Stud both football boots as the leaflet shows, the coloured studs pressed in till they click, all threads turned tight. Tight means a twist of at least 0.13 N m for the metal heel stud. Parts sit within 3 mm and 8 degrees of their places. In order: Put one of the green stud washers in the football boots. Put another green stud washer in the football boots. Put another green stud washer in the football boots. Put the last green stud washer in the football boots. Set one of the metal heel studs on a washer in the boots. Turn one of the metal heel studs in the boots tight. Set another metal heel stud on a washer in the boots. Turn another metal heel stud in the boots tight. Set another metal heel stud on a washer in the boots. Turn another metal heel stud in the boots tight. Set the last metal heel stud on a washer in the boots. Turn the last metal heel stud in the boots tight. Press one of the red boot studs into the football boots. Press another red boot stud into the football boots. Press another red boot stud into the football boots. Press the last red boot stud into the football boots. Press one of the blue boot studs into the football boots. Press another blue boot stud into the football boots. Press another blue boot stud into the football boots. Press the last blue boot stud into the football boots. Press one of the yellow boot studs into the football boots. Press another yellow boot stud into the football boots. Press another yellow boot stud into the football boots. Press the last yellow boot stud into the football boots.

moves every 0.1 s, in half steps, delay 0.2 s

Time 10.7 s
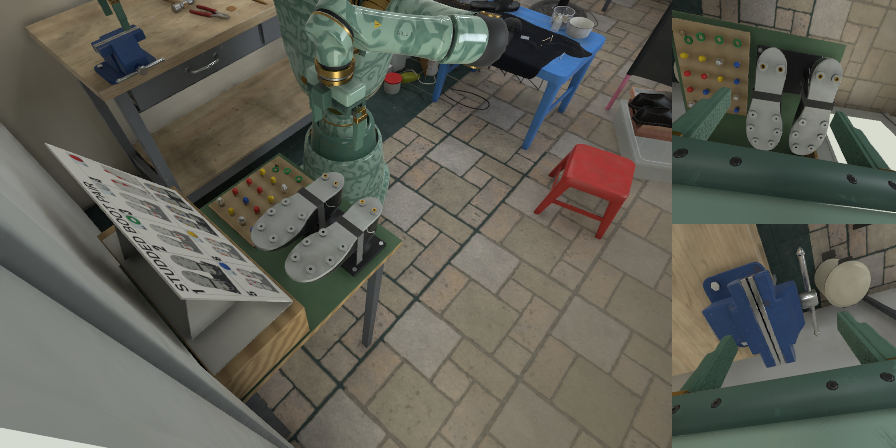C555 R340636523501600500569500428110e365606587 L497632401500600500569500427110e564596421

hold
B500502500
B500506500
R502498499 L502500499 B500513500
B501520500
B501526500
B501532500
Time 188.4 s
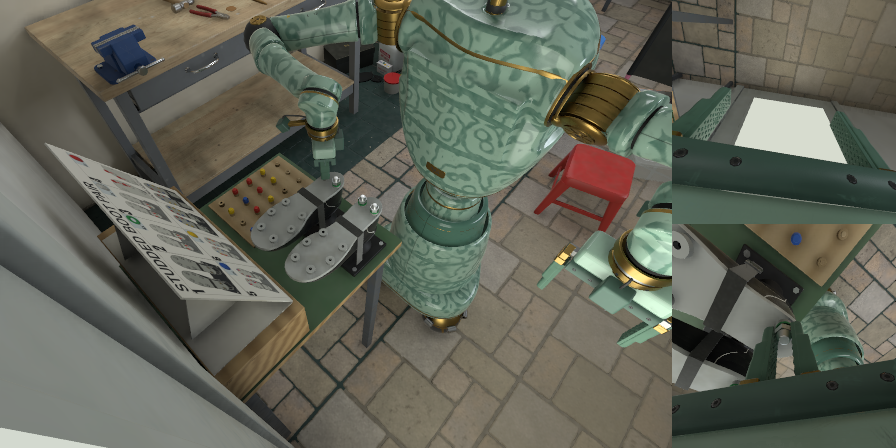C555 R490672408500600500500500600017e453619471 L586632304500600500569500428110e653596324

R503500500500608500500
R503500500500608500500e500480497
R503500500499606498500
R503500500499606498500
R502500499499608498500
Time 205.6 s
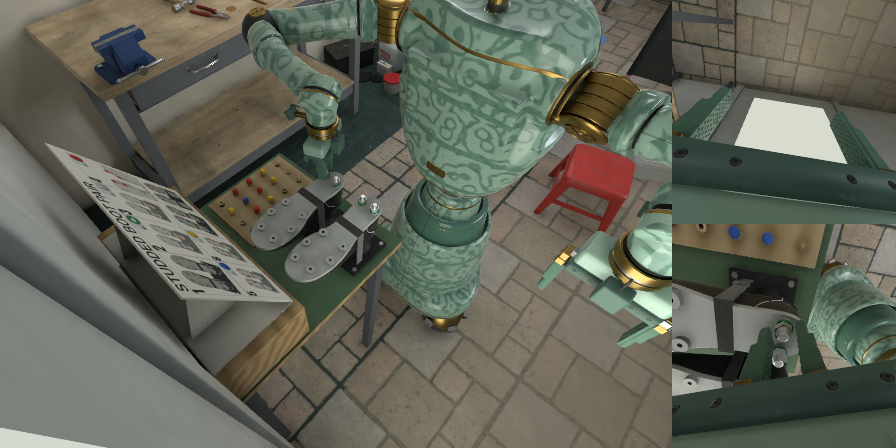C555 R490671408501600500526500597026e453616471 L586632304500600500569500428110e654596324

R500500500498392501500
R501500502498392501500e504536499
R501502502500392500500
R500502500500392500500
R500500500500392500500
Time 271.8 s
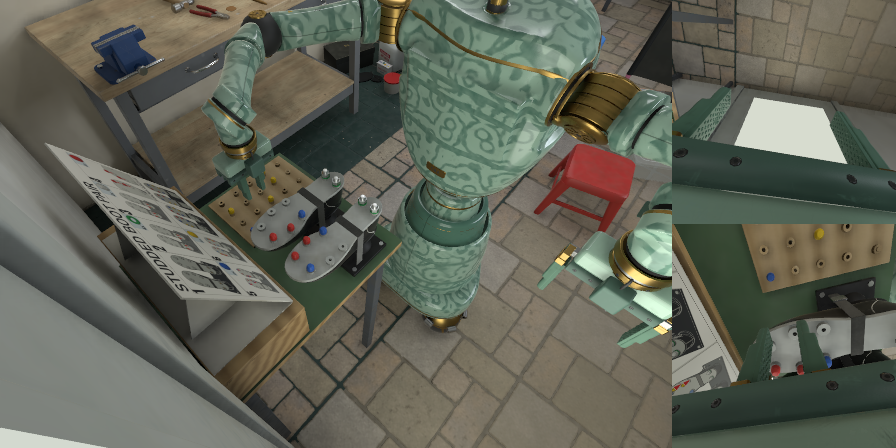C555 R450662386501600500568499573028e455612458 L586632304500600500569500428110e654596324

R492608503
R498600501
R500584500
R503560500
R503536500
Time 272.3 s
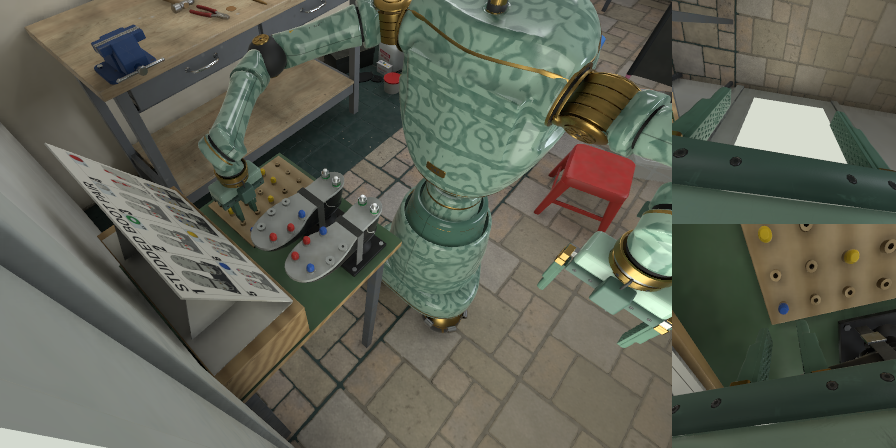C555 R442687388501600500568499573028e456626459 L586632304500600500569500428110e654596324

R503516500
hold
hold
hold
R500516500
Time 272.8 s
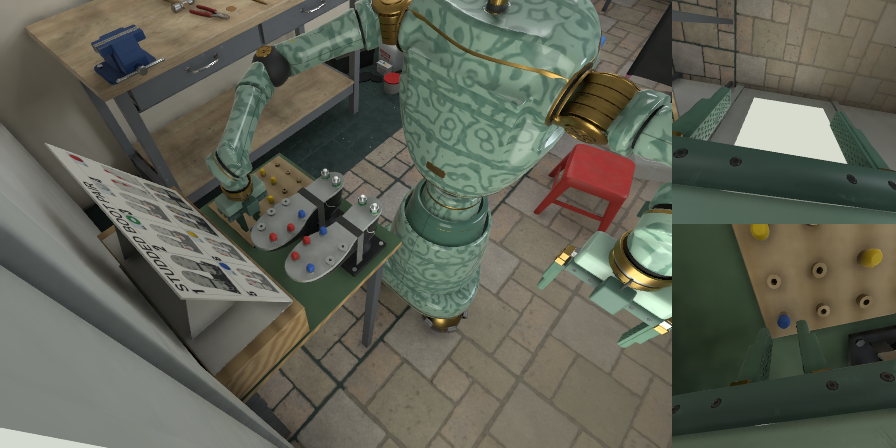C555 R443697388501600500568500573028e457631458 L586632304500600500569500428110e654596324

R500532500
R501532502
R500522500
R500514500
R500508500
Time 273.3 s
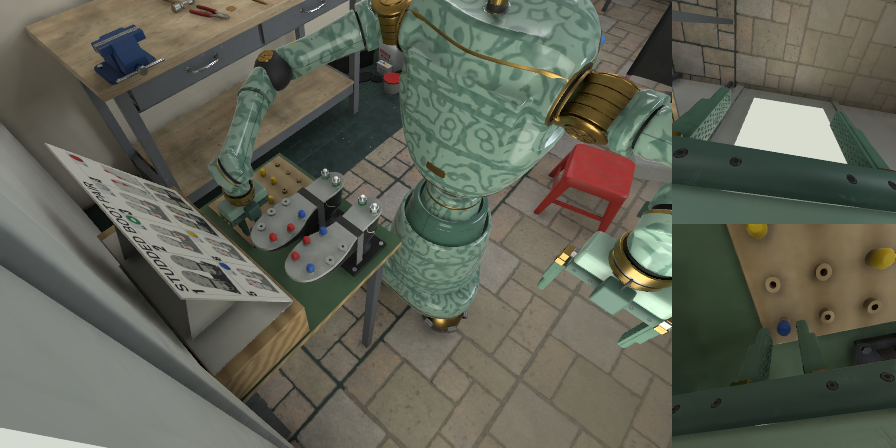C555 R443702388501600500568499573028e458634458 L586633304500600500569500428110e654596324

hold
R501500502
R501498502500500500472
hold
hold
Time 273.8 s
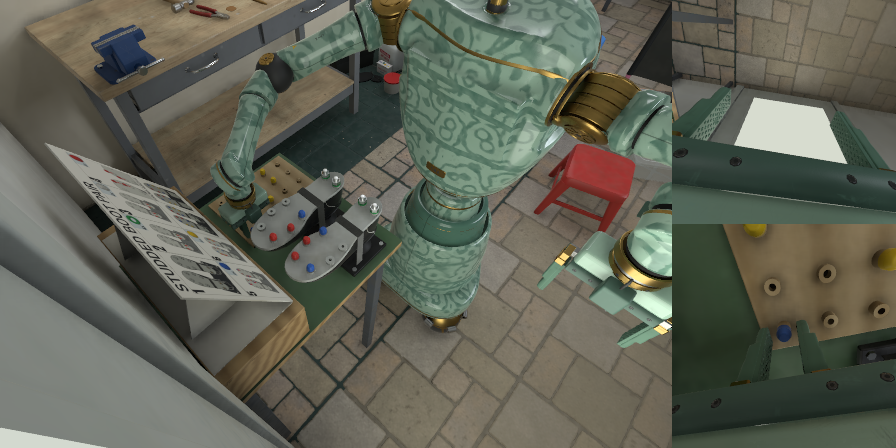C555 R443704388501600500568500573028e459635457 L586632304500600500569500428110e654596324

hold
hold
R500488500
R500474500
R500448500
R503422500
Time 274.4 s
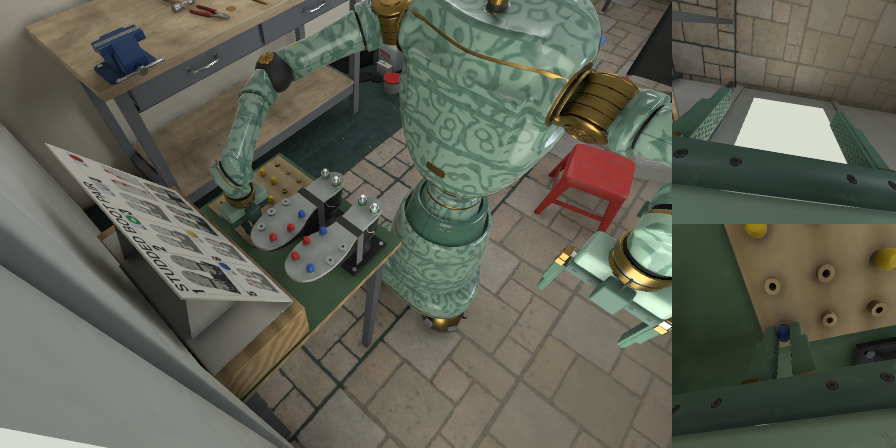C555 R443702388501600500568500573014e459635457 L586633304500600500569500428110e654596324

R502402499
R502394499
R503392498
R507396492
R523414471
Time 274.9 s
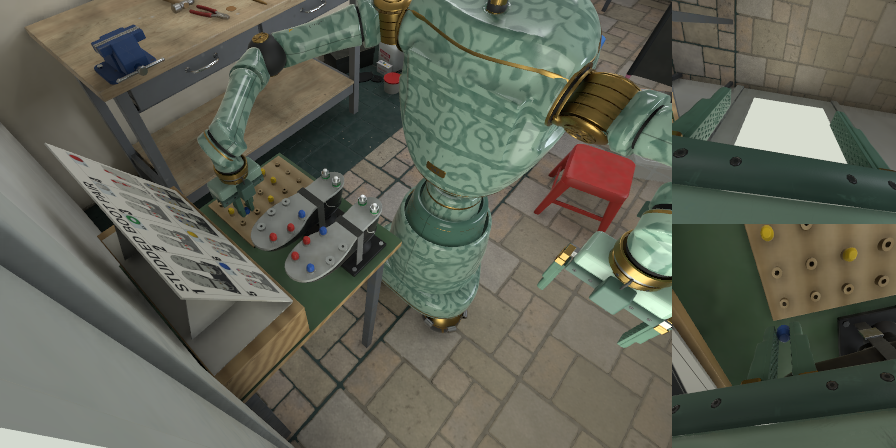C555 R443679387500600500568500573014e456624459 L586632304500600500569500428110e654596324

R540440446
R547470436
R545496440
R534504455
R522504472
